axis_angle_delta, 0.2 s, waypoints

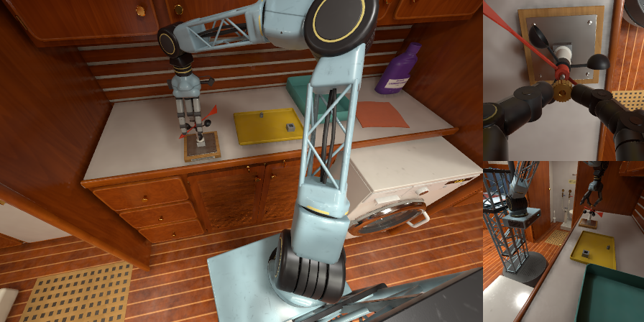R 700 160 1102, 0 1 -100, -97 22 0, 18, tips 0 -23 175, 30 96 176, 0 18 178, -30 95 176. Base. Camera 13 179 1593, 60 -20 -77, -32 -95 0

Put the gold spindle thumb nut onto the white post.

position: 0.0 -0.4 -1.0; rotation: -0.06 0.03 -1.00 0.6; gripper: 0.4; thumb: 0.0 2.0 -0.8; index: 0.0 0.0 0.0; middle: 0.0 -3.0 -1.5; ring: 0.0 0.1 -0.1
base: 0.0 0.0 0.0
